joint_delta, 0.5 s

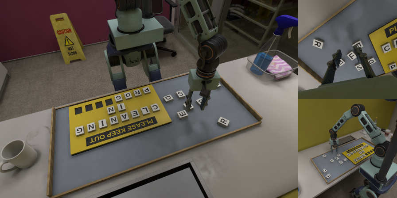R joints -5 46 13 96 -14 41 41, 538 133 843, -1 0 -100, -28 -96 0, 49. Torso joints 368. Base. Camera 904 -190 1400, -64 20 -74, 33 94 -4

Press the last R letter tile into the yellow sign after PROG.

R361634415228594621839500 T499 B500500500
